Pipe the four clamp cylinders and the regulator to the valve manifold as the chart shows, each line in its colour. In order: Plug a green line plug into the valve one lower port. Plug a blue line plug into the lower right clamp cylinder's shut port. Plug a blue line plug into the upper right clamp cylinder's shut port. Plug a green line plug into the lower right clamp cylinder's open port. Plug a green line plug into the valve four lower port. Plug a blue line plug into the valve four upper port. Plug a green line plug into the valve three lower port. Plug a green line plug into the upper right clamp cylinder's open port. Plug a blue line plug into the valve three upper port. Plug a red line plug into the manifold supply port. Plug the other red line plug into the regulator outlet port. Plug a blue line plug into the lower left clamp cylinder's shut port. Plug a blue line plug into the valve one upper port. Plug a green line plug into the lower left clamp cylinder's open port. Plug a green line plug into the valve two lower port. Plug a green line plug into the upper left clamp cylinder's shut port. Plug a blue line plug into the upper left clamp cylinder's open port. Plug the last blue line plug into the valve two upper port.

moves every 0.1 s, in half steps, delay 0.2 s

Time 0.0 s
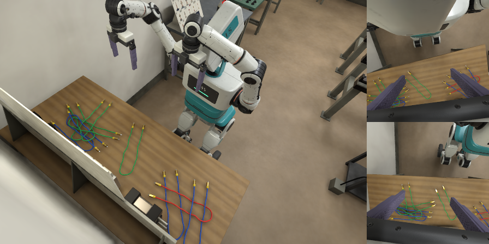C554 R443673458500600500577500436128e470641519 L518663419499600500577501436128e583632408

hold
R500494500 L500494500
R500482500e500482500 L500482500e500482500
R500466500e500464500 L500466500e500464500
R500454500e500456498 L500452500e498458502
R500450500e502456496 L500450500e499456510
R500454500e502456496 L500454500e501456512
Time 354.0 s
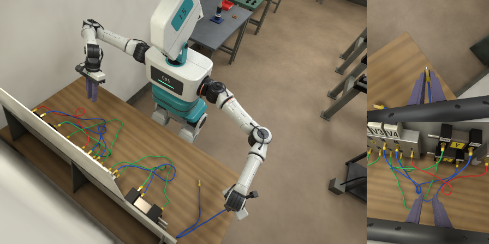C554 R397717430480594471417500556026e386671519 L585755308529595512540500409015e603686365

L431458502500568500500
L427458504502572500500e492482497
L425458504502572500500
L425458504502570500500
L427460504502570500500
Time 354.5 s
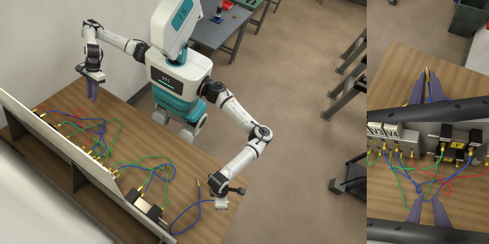C554 R397717430480594471417500556026e386671519 L569744309532595495484500401015e602684364

L425458504500570502500
L423458505500570502500
L423458505502572500500
L423456505502572500500
L423456507500572500500e485480494
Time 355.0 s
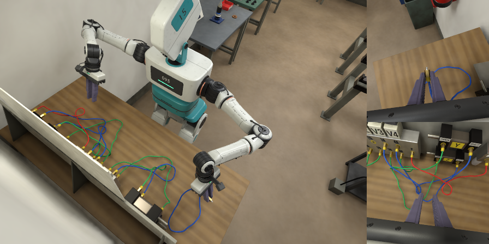C554 R397717430480594471417500556026e386671519 L548732310522595476426500433015e599680362

L420456509500572502500
L422462509502572502500
L422468509502570500500
L422480509500570500500
L426492510500568500500
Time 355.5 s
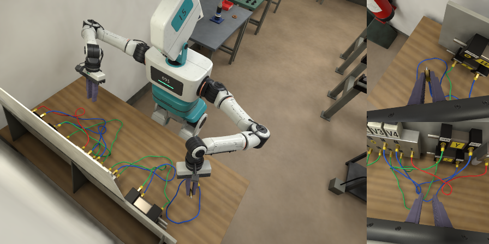C554 R397717430480594471417500556026e386671519 L527721312501595468400500496015e594676360

L439514507500556502500
L451532504500542502500
L466544498500526500500
L479548492500514500500
L485540486e496506498
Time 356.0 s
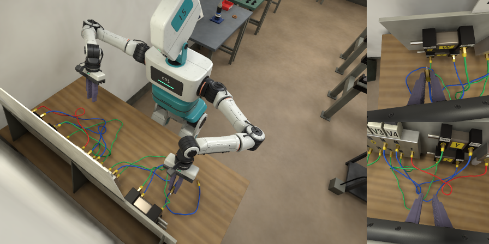C554 R397717430480593471417500556026e386671519 L507722314483595473415500553015e587678357

L490526485
L491512487
L495506491
hold
hold
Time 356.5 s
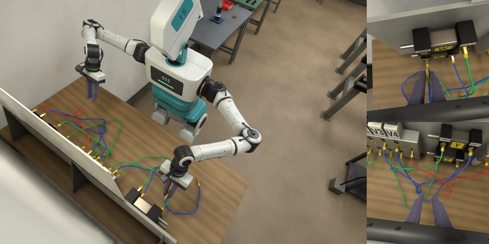C554 R397717430480593471417500556026e386671519 L504730311482595473417500556015e585679356

L500500500
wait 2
L495500491
L490500483
L485500474502502500500
L481500470
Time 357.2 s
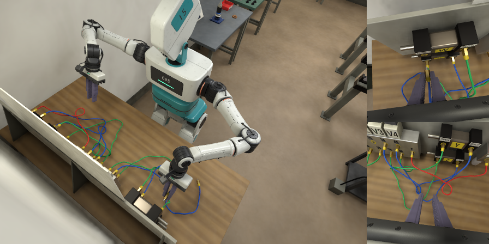C554 R397717430480593471417500556026e386671519 L503730309482595473417500556015e583679355

L483500472
L485498476
L484496478498500500500
L486496480
L486496480
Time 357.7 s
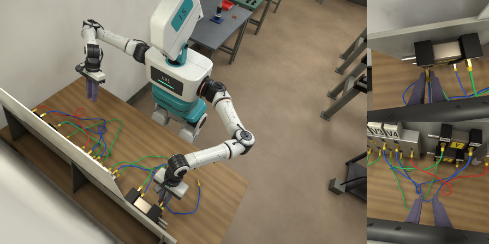C554 R397717430480593471417500556026e386671519 L499730302482595475418500557015e576678353

L486496478
hold
hold
L497498494
L500500500496500504500
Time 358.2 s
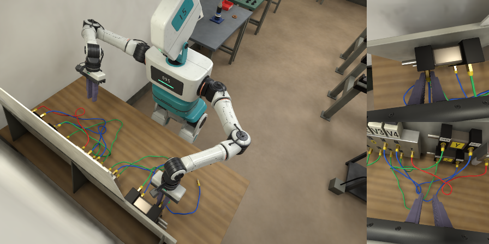C554 R397717430480593471417500556026e386671519 L498730300484596476418500557015e573678352

hold
hold
hold
L500500500500500500511
hold
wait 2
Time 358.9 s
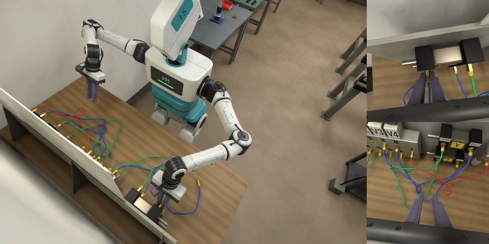C554 R397717430480594471417500556026e386671519 L498730300483595475417500556015e575678353

hold
L500500500
L502496504
L507492511
L514482520
L523472531
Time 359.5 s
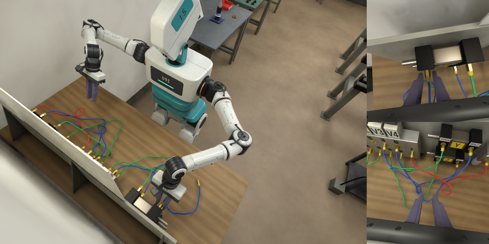C554 R397717430480594471417500556026e386671519 L498730301483595474417500556026e575678353

L530466540500508500500
L535466542500518500500
L538472539500530500500
L538482535502546500500
L539492529502558498500
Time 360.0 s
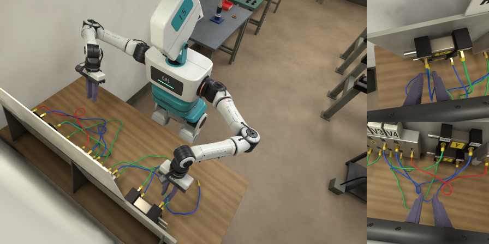C554 R397717430480594471417500556026e386671519 L506722311480595475423500564026e587677357

L539498525502566498500
L537502524502568500500
L540504523502570500500
L542508523500570500500
L542516523500570500500e521504512
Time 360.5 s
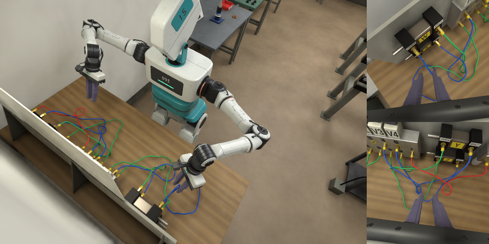C554 R397717430480594471417500556026e386671519 L516720318470595491471500596026e598680362

L544528523500572498500e519504512
L546536523500572500500
L546546523502570500500
L546550521502570498500
L546552523500570498500
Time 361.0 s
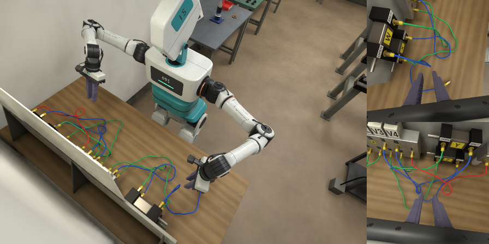C554 R397717430480594471417500556026e386671519 L528727325470595512538501593026e603683365

L546552521500570500500
L548552522500570500500
L546552519500566500500
L540550517500558500500
L531546512500544500500
